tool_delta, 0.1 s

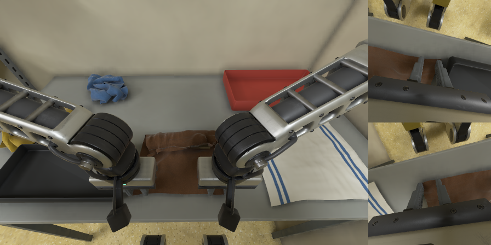R 82 390 128, 0 100 0, -100 0 0, 28. L -111 390 127, 0 100 0, -100 0 -1, 26. Base. Head 0 49. Camera 418, 0 75 66, 100 0 0

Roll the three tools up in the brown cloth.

R501501512 L500502511500500500500 B500500500 E500501
